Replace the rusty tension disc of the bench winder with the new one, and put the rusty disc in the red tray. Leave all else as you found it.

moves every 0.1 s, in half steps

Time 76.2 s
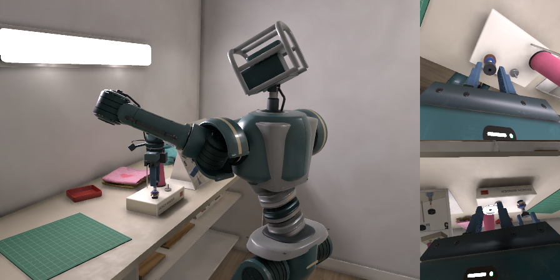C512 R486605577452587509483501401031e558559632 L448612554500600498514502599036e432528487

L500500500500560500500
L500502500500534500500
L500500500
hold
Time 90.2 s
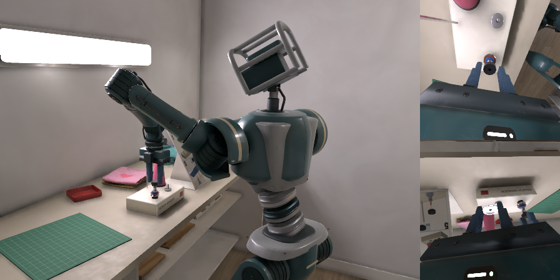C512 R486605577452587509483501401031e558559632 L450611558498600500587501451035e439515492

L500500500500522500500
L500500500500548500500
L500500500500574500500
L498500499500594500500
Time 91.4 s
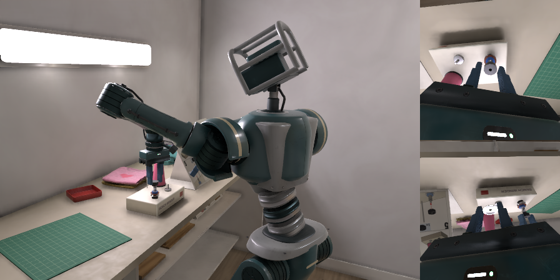C512 R486605577452587509483501401031e558559632 L453611555501600502426502432035e433525488

L498500499500606500500
L500502500500606500500
L500502500500604500500
L501502498500604500500e500500500
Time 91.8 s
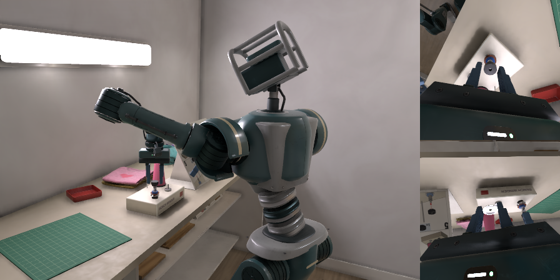C512 R486605577452587509483501401031e558559632 L452611553502600501400502504035e432528487

L500500500500604500500
L500500500500606500500
L500502500500606500500
L500502500500604500500e503494503
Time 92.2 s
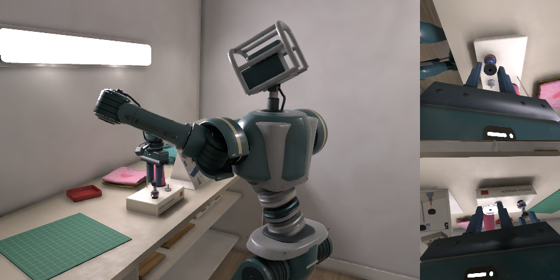C512 R486605577452587509483501401031e558559632 L450612552502600499433502574035e432529487

L500500500499604502500
L499498502499604502500
L500500500500604500500
L500502500500600500500e502494501
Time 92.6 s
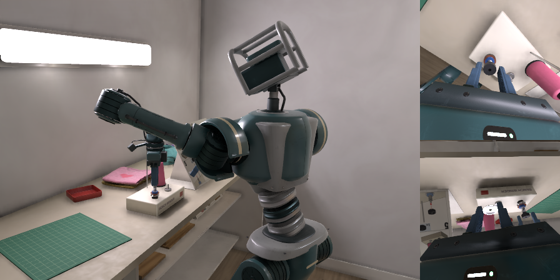C512 R486605577452587509483501401031e558559632 L448612554500600498504502600035e432529487

L502500501500584500500
L502500501500560500500
L500502500500532500500
hold
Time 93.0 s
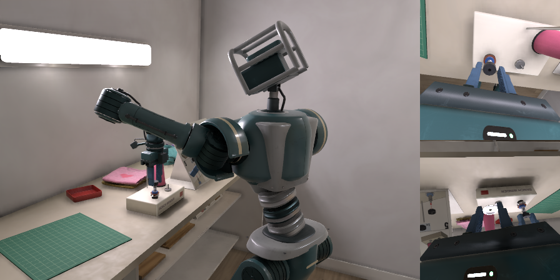C512 R486605577452587509483501401031e558559632 L447612555499600498548502587035e432528487

hold
L500500500500500500493
hold
hold
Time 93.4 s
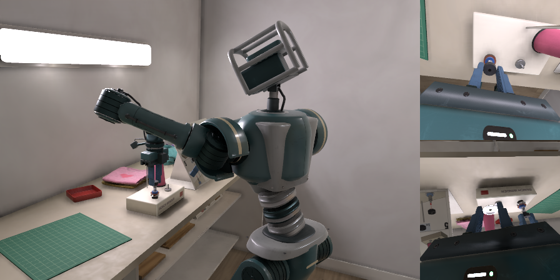C512 R486605577452587509483501401031e558559632 L447612555499600498549502587028e432528487

L500500500500500500493
hold
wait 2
L501498503501500498493
L501498503501500498504
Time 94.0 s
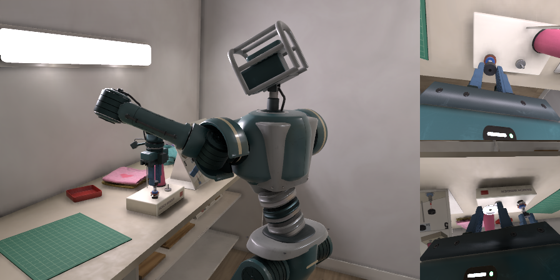C512 R486605577452587509483501401031e558559632 L447612555500600498549502587026e432528487

hold
hold
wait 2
L499498502502478501500
L499498502502452501500
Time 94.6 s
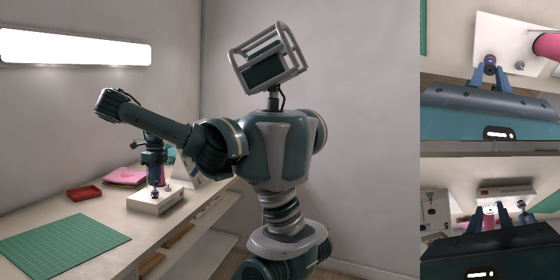C512 R486605577452587509483501401031e558559632 L447612555500600498544502590026e432528487

L501498503500426500500
L501498503500406500500
L500498500502398501500
L500496500500396500500
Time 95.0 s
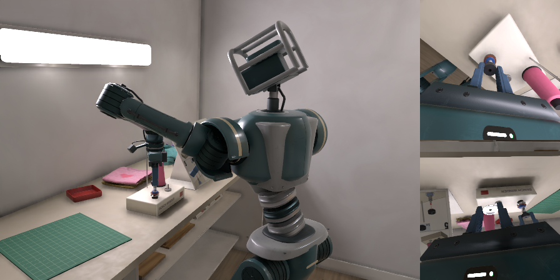C512 R486605577452587509483501401031e558559632 L448612553501600499471502596026e434525488

L500496500500396500500
L500496500500396500500
L500496500500394500500e509484505
L500496500500394500500
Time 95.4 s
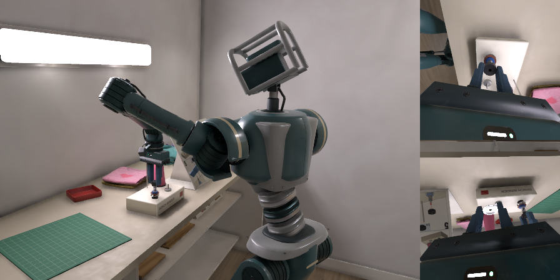C512 R486605577452587509483501401031e558559632 L450612552502600500412502547026e436521490

L500496500500394500500e508486503
L500496500500396500500e501500498
L500496500500396500500
L501494498500396500500e501498498
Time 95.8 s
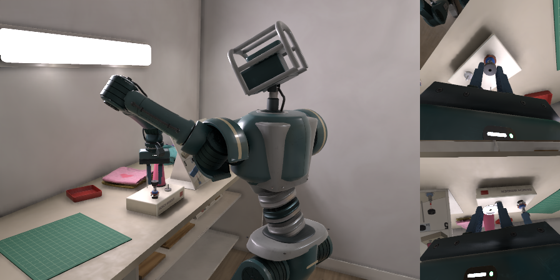C512 R486605577452587509483501401031e558559632 L452612553502600501404502472026e437519490

L501494498500394500500e498502495
L503494499500394500500
L503494499500394500500e501500498
L503494499500394500500e499502497
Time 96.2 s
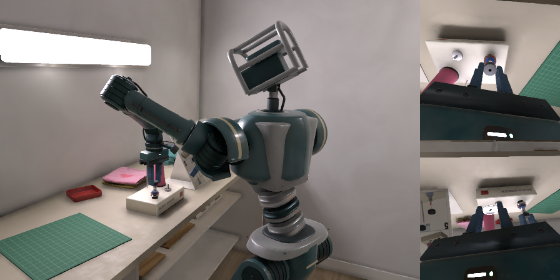C512 R486605577452587509483501401031e558559632 L453612556500600502453502412026e436519490

L503494499500394500500e497504497
L502492501500396500500e499502497
L502492501500394500500e504494499
L502492501500396500500e501498498
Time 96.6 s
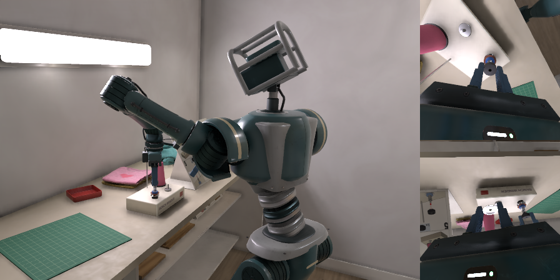C512 R486605577452587509483501401031e558559632 L452612557499600501528501404026e436519490

L502492501500394500500e499498496
L502492501502396501500
L502492501502416501500
L502492501500440500500
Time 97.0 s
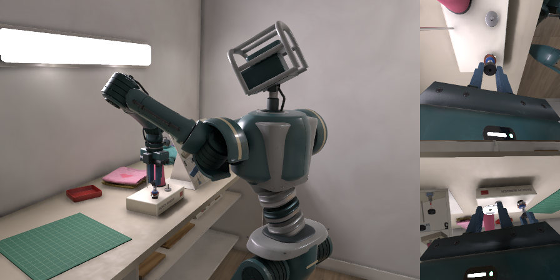C512 R486605577452587509483501401031e558559632 L450612558498600500579502439026e437518491

L502492501500468500500
hold
hold
L502494501500500500514
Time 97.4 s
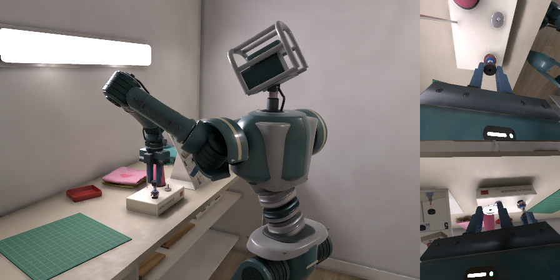C512 R486605577452587509483501401031e558559632 L450612558498600500587502451026e438517491

L502494501500500500509
hold
hold
L498502499
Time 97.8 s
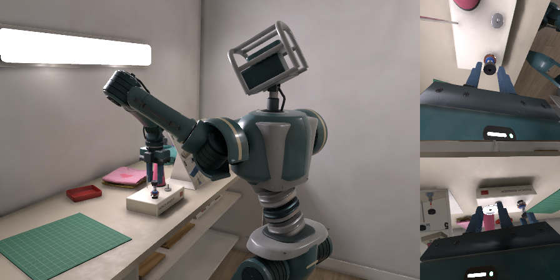C512 R486605577452587509483501401031e558559632 L450611558498600500587502451035e438516491

hold
hold
hold
L501500498500522500500
L501500498500546500500
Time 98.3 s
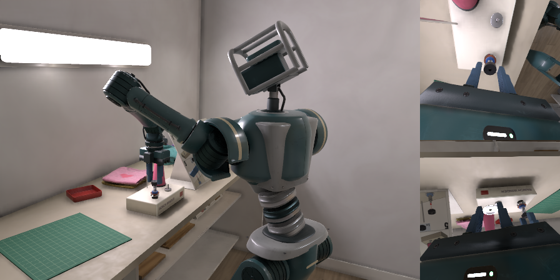C512 R486605577452587509483501401031e558559632 L450611558498600500584502446035e438517491

L500502500501574498500
L502502501501594498500
L500500500500602500500e486524491
L500498500500604500500
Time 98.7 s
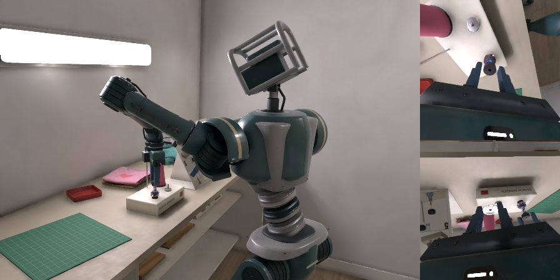C512 R486605577452587509483501401031e558559632 L452611558499600501534502406035e436521489

L500500500500604500500
L500500500500604500500
L500500500500604500500
L500500500500606500500e489520494
